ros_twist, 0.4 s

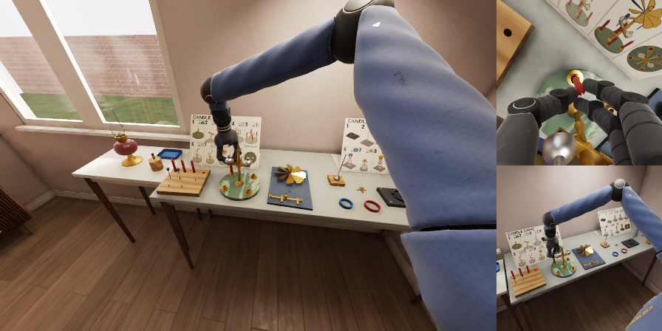R 856 -13 918, 12 -10 -99, 34 -93 14, 0, tips 0 -13 176, 15 13 179, -15 2 175. Base. Head -7 34. Camera 145 -14 1376, 82 -10 -57, -12 -99 0

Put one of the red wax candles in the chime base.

twist: {linear: {x: 0.000, y: 0.000, z: 0.000}, angular: {x: 0.00, y: 0.00, z: 0.00}}
gripper: {position: 0.009}
thumb: {thumb_x: 0.000, thumb_y: -0.022, thumb_z: 0.003}
index: {index_x: 0.000, index_y: 0.023, index_z: 0.004}
middle: {middle_x: 0.000, middle_y: 0.022, middle_z: 0.002}
cmd_vel: {linear: {x: 0.000, y: 0.000}, angular: {z: 0.000}}
head: {pan: 0.00, tilt: 0.00}
